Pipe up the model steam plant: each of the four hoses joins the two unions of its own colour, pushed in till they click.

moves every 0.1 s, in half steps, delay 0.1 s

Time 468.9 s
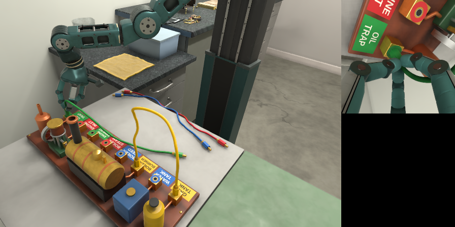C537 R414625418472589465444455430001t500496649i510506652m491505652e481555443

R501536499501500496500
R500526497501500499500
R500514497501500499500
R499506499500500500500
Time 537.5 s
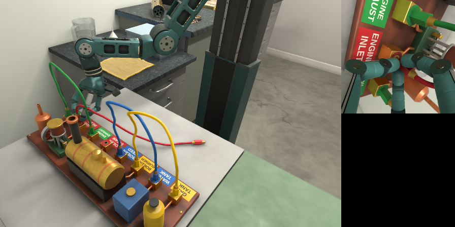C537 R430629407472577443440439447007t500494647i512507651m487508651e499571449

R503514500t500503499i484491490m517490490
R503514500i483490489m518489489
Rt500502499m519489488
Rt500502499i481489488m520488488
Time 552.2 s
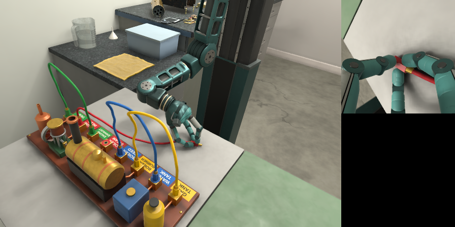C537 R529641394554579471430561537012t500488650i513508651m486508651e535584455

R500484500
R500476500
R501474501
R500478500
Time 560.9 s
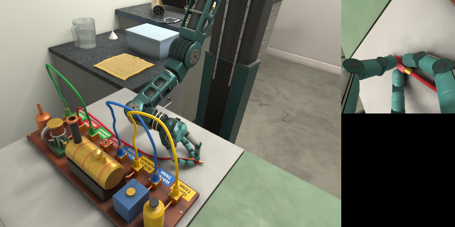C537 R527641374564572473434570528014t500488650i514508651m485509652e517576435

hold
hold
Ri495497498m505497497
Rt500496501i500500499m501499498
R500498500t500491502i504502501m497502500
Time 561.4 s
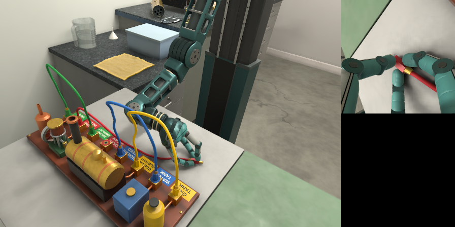C537 R527641374564572472434570528015t500487650i514508651m485509652e517576435

Rt500490502i506503501m496503501
Ri506503501m496503501
hold
Ri501501500m499501500
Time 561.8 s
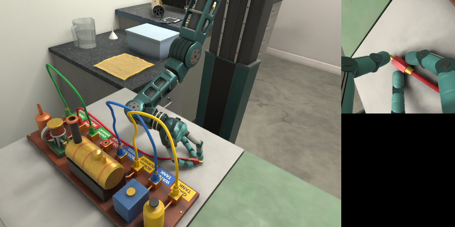C537 R528641374564572473434569528029t500477652i520511652m480511652e518576435

hold
Rt500502500i498499500m502499500
R499502499500496500500t500508500i493496500m507496500
R500504497500490500500t500512500i490494500m510494500
R501502499500488500500t500504499i497498499m503498499
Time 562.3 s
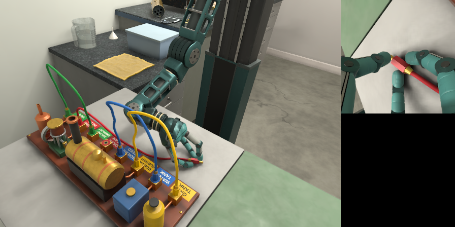C537 R528641374565572475433570526018t500484652i516509653m484509653e516574433

R501502499500488500500t500508494i486492491m514492491
Rt500517488i474485480m526485480
Rt500523484i466480471m534480471
Rt500516489
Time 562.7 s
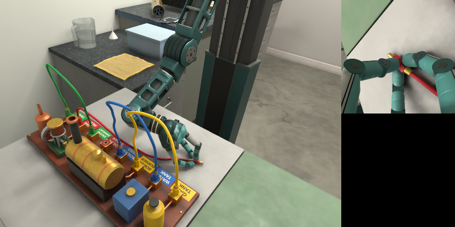C537 R528641374566572478432570522004t500499642i512507650m487507651e513572429

Rt500507495
Rt500503499m532482472
Rt500502500
Rm532482472
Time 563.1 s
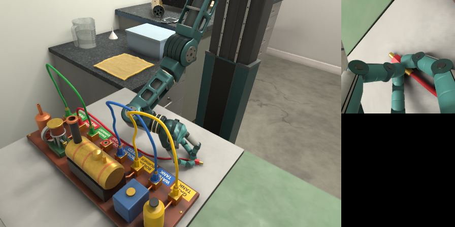C537 R528641374566572478432570522003t500502641i512507650m488507650e513572429

R500500500m532482472
R500496500i468483473m532482472
R500490500t500502500i468483473m533482472
R500482500i468483473m533483471
R500476500t500501500i468483472m533483471
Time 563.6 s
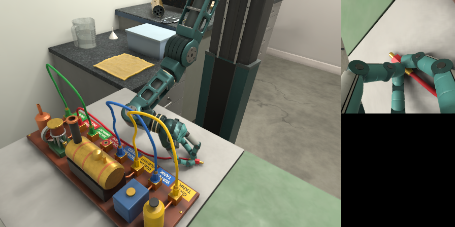C537 R528640374566572478432570522003t500502641i512507650m488507650e515574431

R501476501i468483472m533483471
R500478500i468484472m533483471
R500488500i467484472m533483471
Rt500501501i467484472m533483471
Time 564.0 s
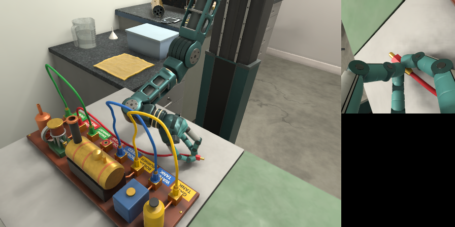C537 R528635374566572478432569522003t500502641i512507650m488507650e517575434

Ri467484472m534483471
Rt500500501i467484472m534483470
Ri467484471m534484470
Ri467484471m534484470
R499496501497500509500i467485471m534484470
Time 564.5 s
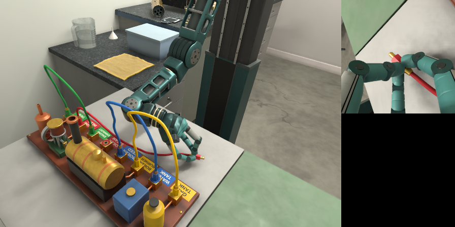C537 R528635374566572478432570522003t500501642i512507650m488507650e517575434

R500490503495500517500i467485471m534484470
R499482507493500527500i466485472m534484470
R493476510492502534500i466485472m534484470
R482476513492502537500t500500501i466485471m534484470
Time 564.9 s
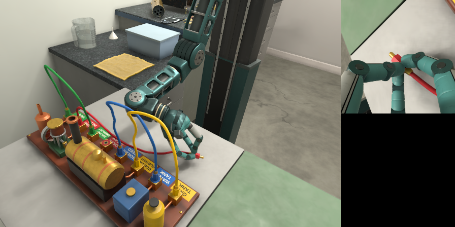C537 R527632375555580475422559520003t500501642i512507650m488507650e525580442

R469480518494502538500i466485471m534484469
R457488519495500537500i466485471m535484469
R449496521496500538500i466485471m535484469
R442500522498500540500i466485471m535484469
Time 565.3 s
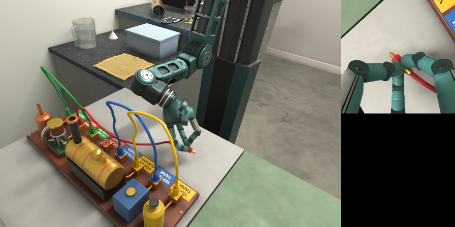C537 R519629378530591471409537519003t500501642i512507650m488507650e530582448

R442502525498498540500t500499502i466485471m535484469
R440500525499498538500i466485471m535484469
R437500525499498538500i465485470m535484468
R430500524501496540500i465485470m535484468
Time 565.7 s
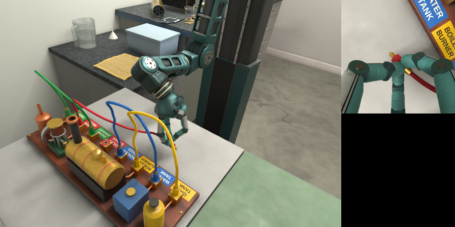C537 R505630384504595470402510517003t500501642i512507650m488507650e533583451

R427500524504496540500t500498502i465485470m535484468
R424496527504494540500i465485470m536484468
R421494527504492540500i465485470m536484468
R421488521505492538500i465485470m536484468
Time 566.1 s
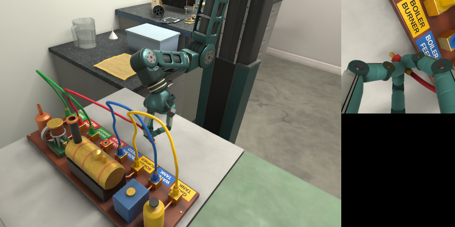C537 R489629389478593470403481513002t500501642i512507650m488507650e533583452

R421484513508492538500i465485469m536484467
R422482497509492537500t500498502i465485469m536484467
R425480483511492538500i465485469m536484467
R434480470512492537500i465485469m536484467
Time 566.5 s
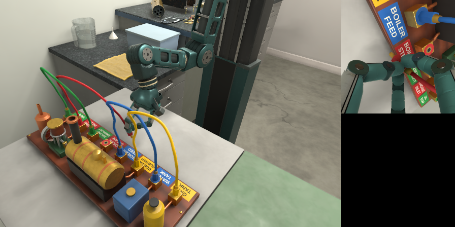C537 R471626391455585473411455506002t500500642i512507650m488507650e529582449

R444484463513492535500t500498502i465485469m536484467
R460490467513494532500i465485469m536484467
R474498475513496527500i465485469m536484467
R487502485509498520500t500498502i465485469m536484467
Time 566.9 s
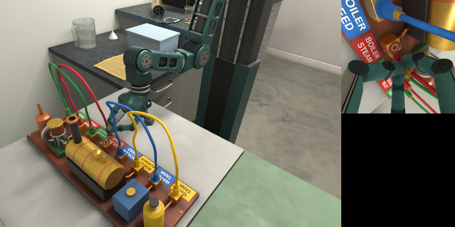C537 R460623384437574478425434496002t500500643i512507650m488507650e527581444

R494504492506498514500i465485469m536484467
Ri464485469m536484467
Ri464485469m536484467
R500500500500500500500i464485469m536484467
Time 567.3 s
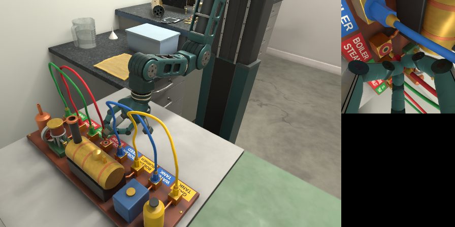C537 R458623382431569480431428492002t500500643i512507650m488507650e528581443

Ri464485469m537484466
Ri464485469m537484466
Ri464486469m537484466
R500504500t500498502i464486469m537484466
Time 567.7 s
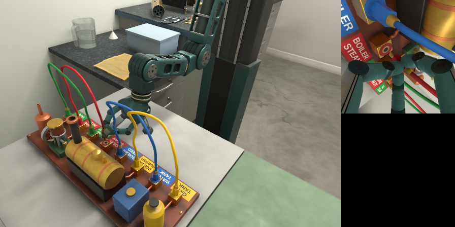C537 R458623382431569480431428492002t500500643i512507650m488507650e528581443

R500510500501500499500i464486469m537484466
R501512501i464486469m537484466
R500510500i464486469m537484466
R500510500i464486469m537484466
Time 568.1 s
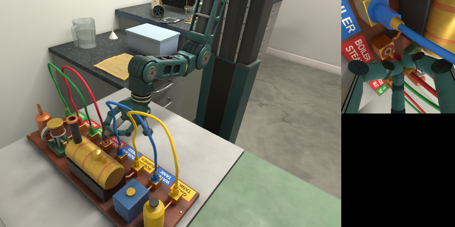C537 R458625382431570481430429492002t500499644i512507650m488507650e528581443

R500510500i464486469m537484466
R500512500i464486469m537484466
R501516501500500497500i464486469m537484466
R501514501i464486469m537484466
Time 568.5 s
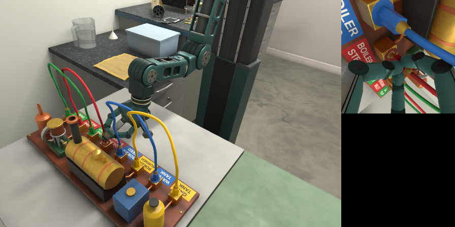C537 R458627382431570480430429492002t500499644i512507650m488507650e528581443

R501512501i464486469m537484466
Ri464486469m537484466
Ri464486469m537484466
Ri464486469m537484466
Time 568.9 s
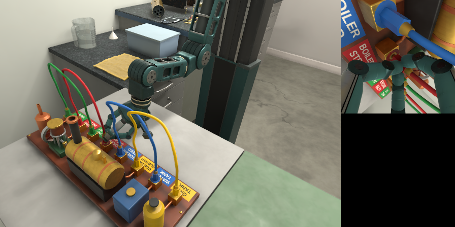C537 R458628382431570480430429492002t500499644i512507650m488507650e528581443

R501506501501500499500i464486469m537484466
Rt500499501i468487474m533486472
R500504500i485494491m516494490
R500500500t500499500i500500501m500500501
R500498500500500500500i501501500m499501500
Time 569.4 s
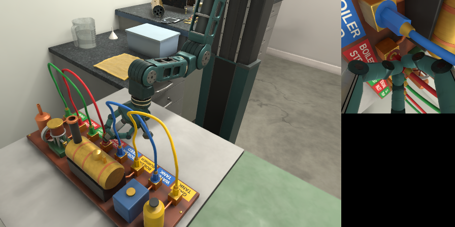C537 R458628383432570481430429492003t500499644i512507650m488507650e528581443

Rt500498500i501501500m499501500
Rt500497500i501501499m499501499
Rt500494501i503502499m497502499
R499496499501500496500t500487505i507504501m494504501
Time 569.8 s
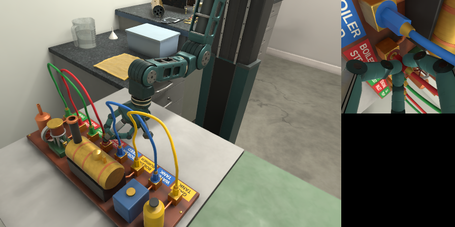C537 R459628383432570481430429492009t500496644i515508650m485508651e528581443

R497492500507500490500t500485507i507504502m493504502
R496486499511500483500t500487506i504502502m496502502
R491482497514500477500t500492503
R491484497512498479500
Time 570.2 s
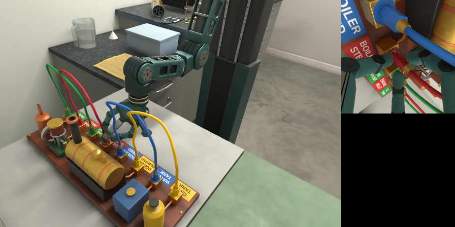C537 R458626382438577484424436488029t500480651i521512652m479512652e522578438

R493488499511498483500t500498501
R496492499507500490500
hold
Rt500499500
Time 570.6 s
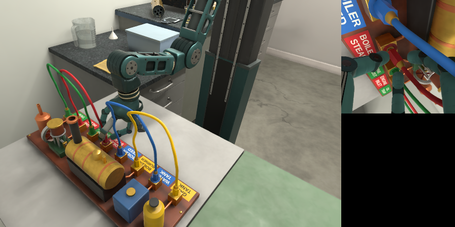C537 R457624382447584489418446484031t500477653i521512652m479512653e517575434

hold
Rt500502500i499500500m502499500
Rt500505500i496498500m504497500
Rt500505500
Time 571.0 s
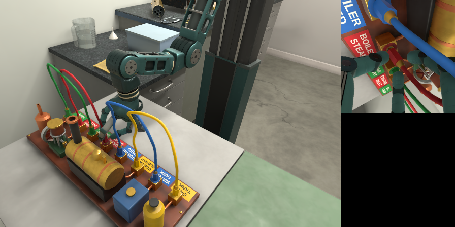C537 R457624382446584490418445484028t500478653i520512652m481511653e518575434

Rt500505500i496498500m505497500
Rt500505500i496498500m505497500
Rt500505500i496498500m505497500
Rt500505500i496498500m505497500
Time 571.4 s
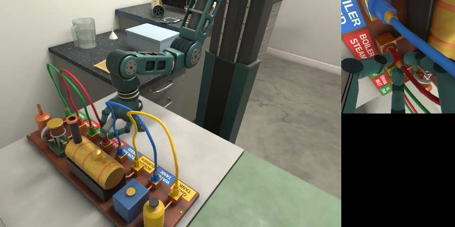C537 R457624382446584489418445484016t500485653i515509652m486508653e518575434

Rt500505500i496498500m505497500
Rt500505500i496498500m503498500
Rt500500499i496498500m500500499
Rt500509495i488493493m514492492
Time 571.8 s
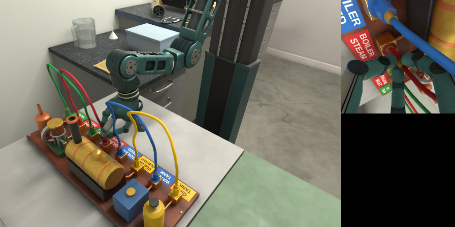C537 R457624382446584489418445484010t500488653i513507653m488507654e518575434

Rt500520488i476486482m527484480
R500502500t500522487i473485479m529483478
R500506500
R501510501
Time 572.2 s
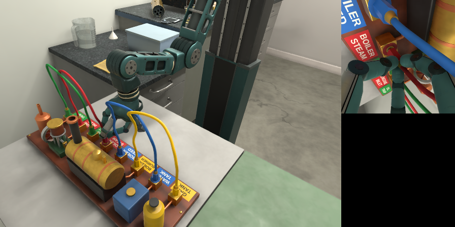C537 R457624382446584490418445484004t500492651i511506652m491505652e518575434

R504516501501500499500t500522486i472484477m530483476
R504522501501500496500t500524483i469482473m533481471
R503528500503498494500t500527481i467481470m535480468
R504534501504498493500
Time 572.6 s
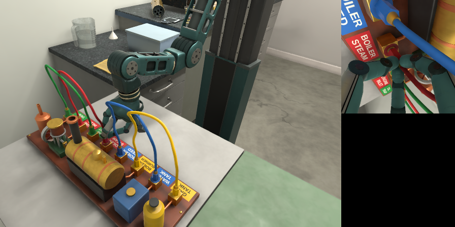C537 R457625382446584489418445484003t500492651i510506651m491505651e518575434

R504538501t500526481
R504534501504500493500
hold
hold
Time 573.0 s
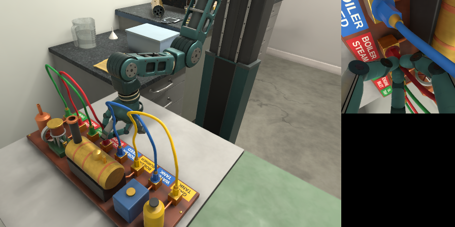C537 R457626382447584490418446484003t500493650i510506651m491505651e517575433

R503524503501500496500
R501514501500500497500
R501506501501500499500
R500500500500500500500
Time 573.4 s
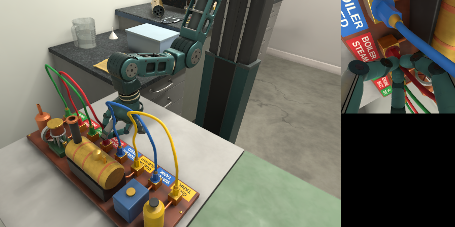C537 R457626382446584490418446484003t500493650i510506651m491505651e518576434

hold
R500498500
hold
hold
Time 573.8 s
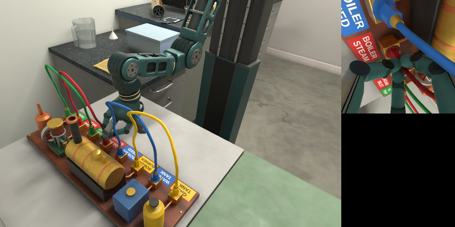C537 R458625382447584490418446484001t500496648i510506652m491505652e518576434

Rt500522484
R499498499t500514490i474485478m528484476
R501496501496498501500t500492500i495497494m505497493
R507494504492496500500t500476504i515509501m484509500
R519490510487492499500t500468505i520512501m478512501
R531486519483490500500t500477504i521512502m477513503
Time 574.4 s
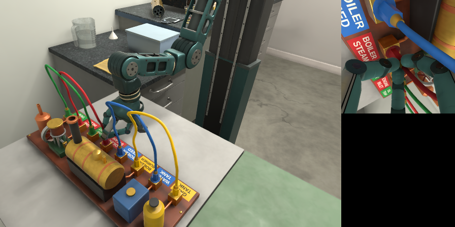C537 R458625383447584485418445484021t500481651i517510651m485509650e520577437

R543488544479492502500t500490501i510506501m489506501
R551488565477494500500
R555492578485498505500i499500500m501500500
R559496577493504507500
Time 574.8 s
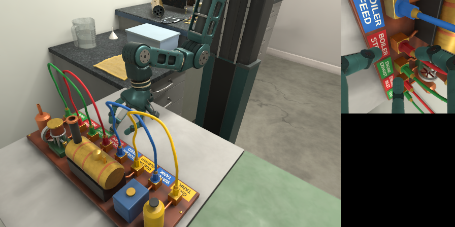C537 R468622393448580470419443488055t500465653i531518653m469518652e533583453

R572498567500508508500
R582496551506510508500
R580496538509508508500
R567496528507506507500
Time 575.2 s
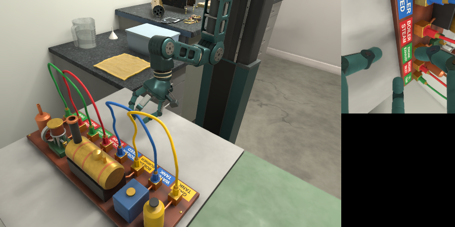C537 R483621406441577474422438492054t500465653i531518653m470518653e548584467

R549498522506506506500
R531498514
R516500507
hold
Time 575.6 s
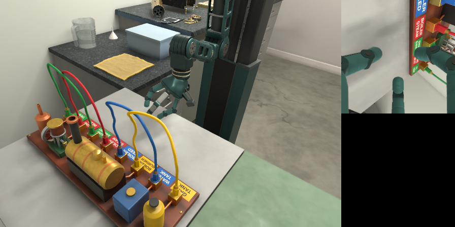C537 R493620410438575479424435492054t500465653i531518652m470518653e551583474

hold
hold
hold
hold
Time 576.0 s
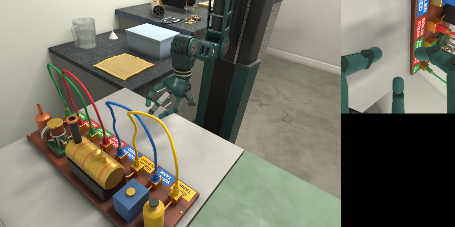C537 R493620410438576478424436492054t500465653i531518652m470518653e551583473

hold
hold
R501500499
hold
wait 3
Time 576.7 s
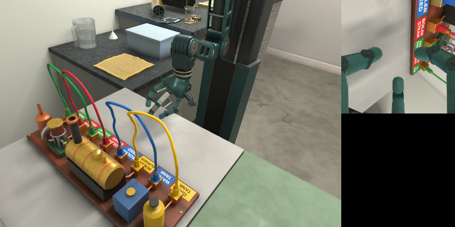C537 R493620410438576478424436492054t500465653i531518652m470518653e551583473

hold
hold
hold
hold
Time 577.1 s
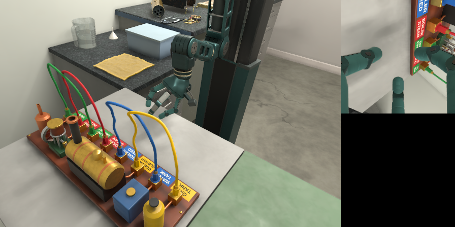C537 R493620410438576478424436492054t500465653i531518652m470518653e551583473

done
